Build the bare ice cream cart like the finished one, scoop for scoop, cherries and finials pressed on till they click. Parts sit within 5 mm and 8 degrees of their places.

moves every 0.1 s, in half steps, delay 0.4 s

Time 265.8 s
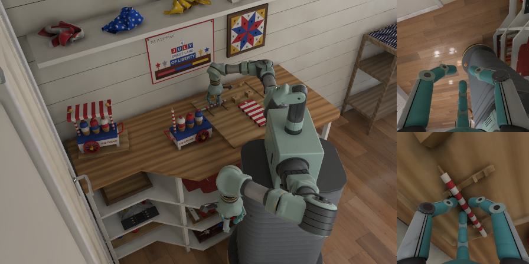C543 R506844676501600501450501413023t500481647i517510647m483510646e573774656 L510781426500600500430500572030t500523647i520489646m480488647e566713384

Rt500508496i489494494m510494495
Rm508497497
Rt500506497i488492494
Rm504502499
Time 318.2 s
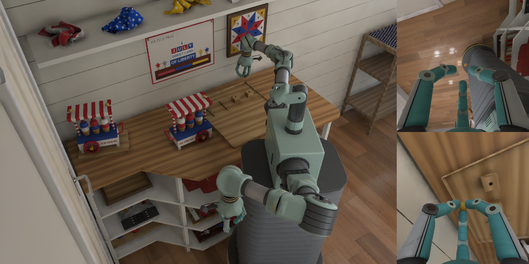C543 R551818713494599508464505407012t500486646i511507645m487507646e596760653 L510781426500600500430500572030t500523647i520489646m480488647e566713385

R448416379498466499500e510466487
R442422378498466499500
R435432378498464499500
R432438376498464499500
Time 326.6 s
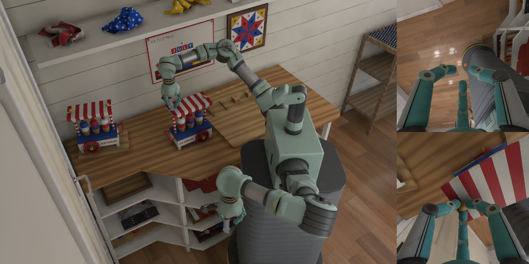C543 R450784596500600500585500447012t500486646i512507646m489507646e518720617 L510781425500600500430500572030t500523647i520489646m480488647e567713384

R502534505
hold
hold
hold
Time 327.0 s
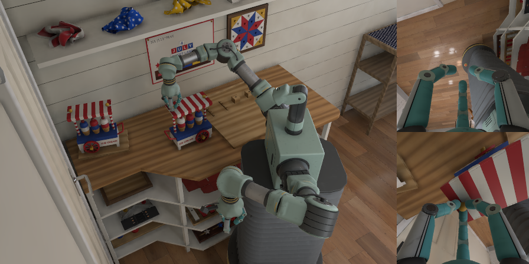C543 R450785596499600500585501447011t500486645i512507645m489507646e517721618 L510781425500600500430500572030t500523647i520489646m480488647e567713384

R503520508t500522487i472484479m529483478
R503508508t500519490i476486484m525485483
R503498508t500516492i479488487m522487486
R502490505t500515493i482490489m520488488
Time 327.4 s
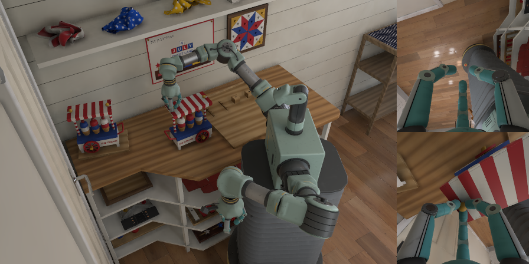C543 R450785595498600500585501447011t500486645i512507645m489507646e517721618 L510782425500600500430500572030t500523647i520489646m480488647e566713385

R503486503t500513494i483491490m518489489
R504484502t500513494i484491491m517490490
Rt500512494i485492491m516490490
Ri486492491m516491490
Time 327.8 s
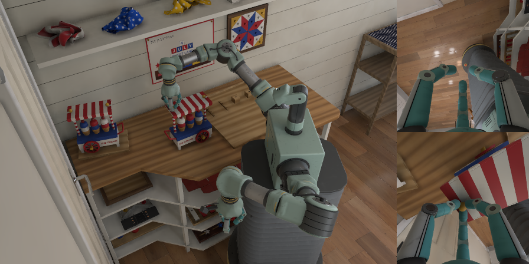C543 R450785596499600500585500447012t500485645i512507645m489507646e517721618 L510782425500600500430500572030t500523647i520489646m480488647e566713385

Rt500511495i486492492m515491491
hold
Ri487493492m515492491
hold
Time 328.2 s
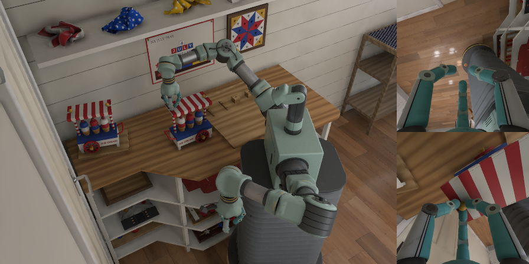C543 R450783597500600500585500447012t500485646i512507646m488507646e517720617 L510781425500600500430500572030t500523647i520489646m480488647e567713384

hold
R504496500m514492492
hold
hold
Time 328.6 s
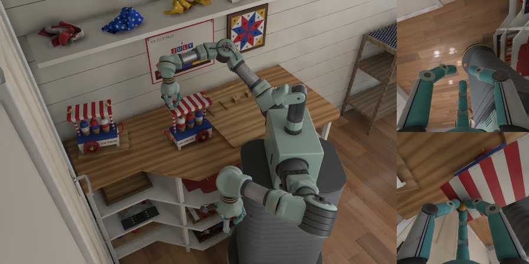C543 R450783597500600500585500447013t500485646i512507646m488507646e517720617 L510781425500600500430500572030t500523647i520489646m480488647e567713384

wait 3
R503504499
R503510499t500508496i490495494m510494494
Rt500503499i497498498m504498498
Rt500499500i501500500m499500500
R502500501t500498500i502501500m498501500
Rt500497500i502501500m497501500
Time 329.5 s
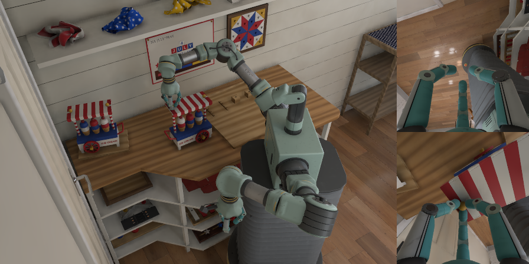C543 R450783596500600500585500447013t500485646i512507646m488507646e518720617 L510781425500600500430500572030t500523647i520489646m480488647e567713384

Rt500496500i503502500m497502500
Rt500494500i504503500m494503500
Rt500497500i504503500
Rt500498500
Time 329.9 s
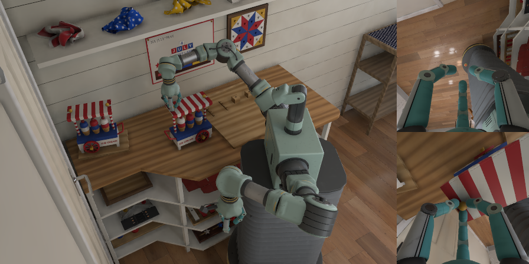C543 R450784596500600500585500447017t500483646i514508646m486508647e517720617 L510781425500600500430500572030t500523647i520489646m480488647e567713384

hold
hold
hold
hold
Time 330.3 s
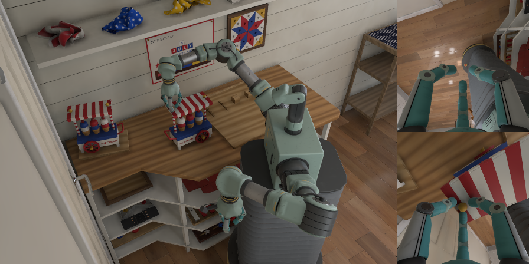C543 R450784596500600500585500447027t500478646i518511646m481511647e517720617 L510781425500600500430500572030t500523647i520489646m480488647e567713384

R502476501
R504456500
R513442500500498500500
R529444498500496500500
R563458498500492500500e545480523
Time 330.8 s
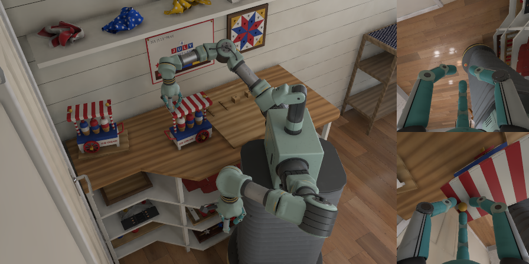C543 R450784596500600500585500447029t500477646i519511646m480512647e517720617 L510781425500600500430500572030t500523647i520489646m480488647e567713384

R598474497500488500500e568486549
R628490495500484500500
R644500494500482500500
R651508493500482500500
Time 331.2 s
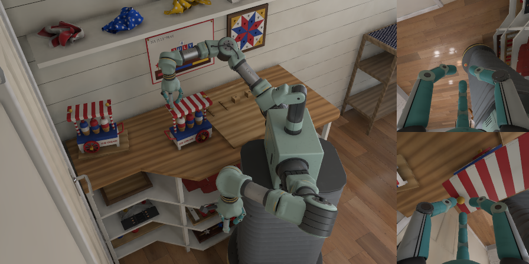C543 R452777596500600500586500448029t500477646i519511646m480512647e519717616 L510781425500600500430500572030t500523647i520489646m480488647e567713384

R654514492500482500500e597520571
R652518491501480498500e592530567
R647520491501480498500e587538564
R635522494501482498500
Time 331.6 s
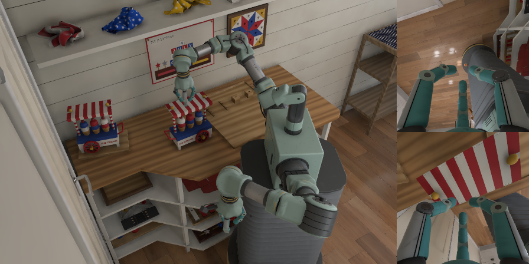C543 R470775595500600500589500455029t500477646i519511646m480512647e532715625 L510781425500600500430500572030t500523647i520489646m480488647e567713384

R617520495501486498500
R590518495501490498500
R563514496500492500500
R538508498
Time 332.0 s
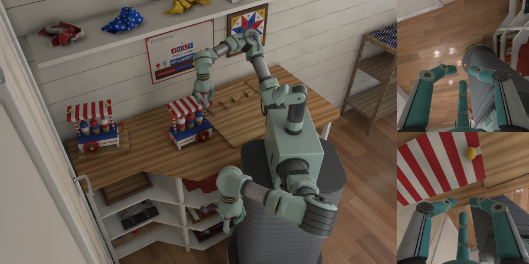C543 R492778594500600500593501464029t500477646i519511646m480512647e547719636 L510781425500600500430500572030t500523647i520489646m480488647e567713384

R521504498
hold
hold
hold
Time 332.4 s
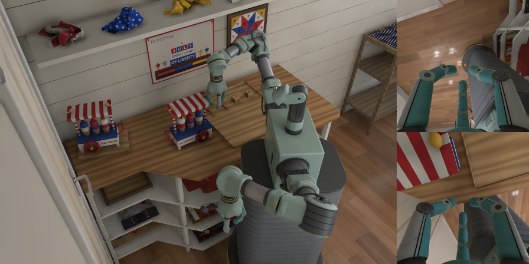C543 R506781593499600501595501470029t500477646i519511646m480512647e556724642 L510781425500600500430500572030t500523647i520489646m480488647e567713385

R517496515t500496500i504502500m496502500
R535496529t500487500i511507500m489506500
R553496547t500480500i518510500m482510500
R566496557t500479500i519511500m482511500
R577496566e566588544
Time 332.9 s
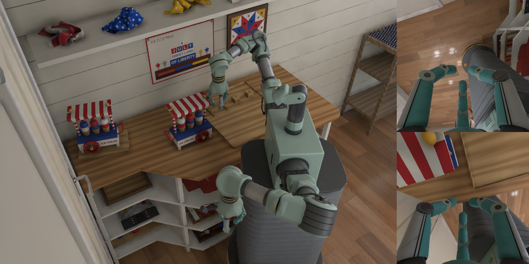C543 R508781593500600500596501471029t500477646i519511646m480512647e557725643 L510781425500600500430500572030t500523647i520489646m480488647e567713385

R582496571501500498500i507504500e559610545
R573496562t500498500e544606538
R560498552
R550496541m499500500
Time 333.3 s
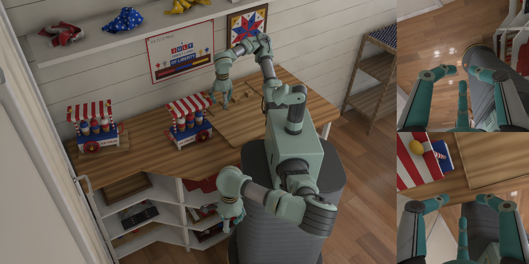C543 R514781599499600500596501470065t500458647i535520647m465520647e564731647 L510781425500600500430500572030t500523647i520489646m480488647e567713385

R545496536501500498500
R545496536
R552496544e586502496
R561496550e618474482
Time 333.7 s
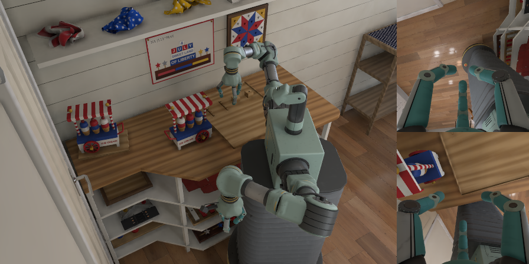C543 R525781609499600500596501471079t500452647i541524646m459524647e573748653 L510781426500600500430500572030t500523647i520489646m480488647e567713385

R570498559e648456467
R582498566
R592498578
R598496585
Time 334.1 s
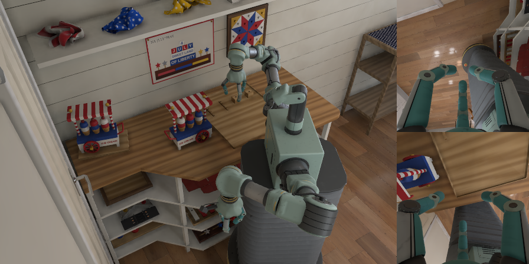C543 R531780615500600500596500471080t500452647i541524646m459524647e579754655 L510781425500600500430500572030t500523647i520489646m480488647e566713385

R600496588
R598496585
R595494581e603484431
R589494574e583492439
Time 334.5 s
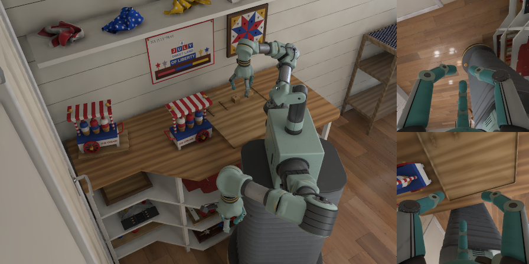C543 R542780624500600500596500471080t500452647i541524646m459524647e602748649 L510781425500600500430500572030t500523647i520489646m480488647e566713385

R583494569e566494447
R573496562
R563496553
R545496536
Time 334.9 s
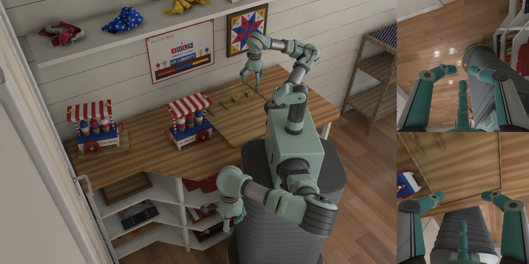C543 R557780638500600500596500471080t500452647i541524646m459524647e623744637 L510781425500600500430500572030t500523647i520489646m480488647e566713385

hold
R512498508
hold
hold
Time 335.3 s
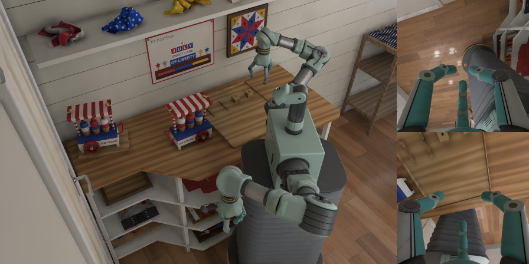C543 R568780648500600500596500471080t500452647i541524646m459524647e632743630 L510781425500600500430500572030t500523647i520489646m480488647e566713385

hold
hold
hold
R501498498
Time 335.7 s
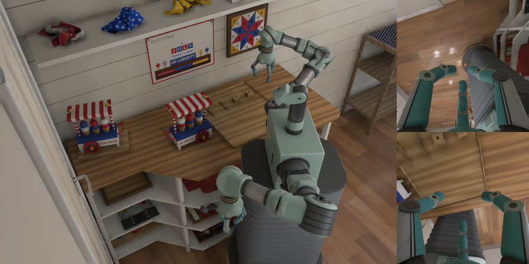C543 R571779651500600500596500471080t500452647i541524646m459524647e634742628 L510781425500600500430500572030t500523647i520489646m480488647e566713385

R499498497
hold
hold
hold
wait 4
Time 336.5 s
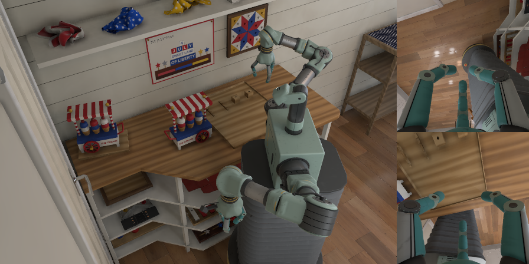C543 R571780650500600500596500471080t500452647i541524646m459524647e634742628 L510781425500600500430500572030t500523647i520489646m480488647e566713385

hold
hold
hold
hold
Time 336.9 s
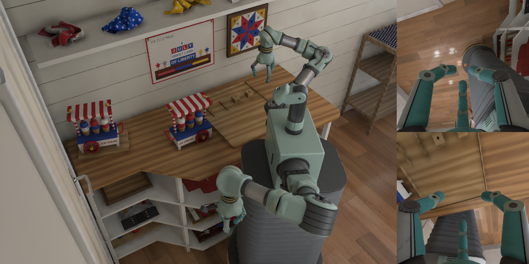C543 R571779650500600500596500471080t500452647i541524646m459524647e634742628 L510781425500600500430500572030t500523647i520489646m480488647e566713385

hold
hold
hold
hold
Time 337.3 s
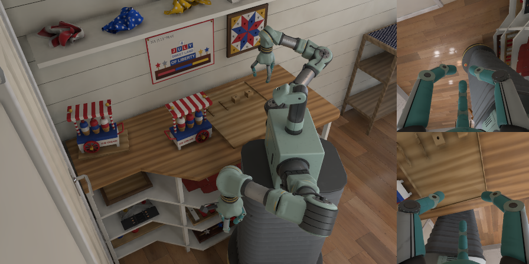C543 R571780650500600500596500471080t500452647i541524646m459524647e634742628 L510781425500600500430500572030t500523647i520489646m480488647e566713385

done
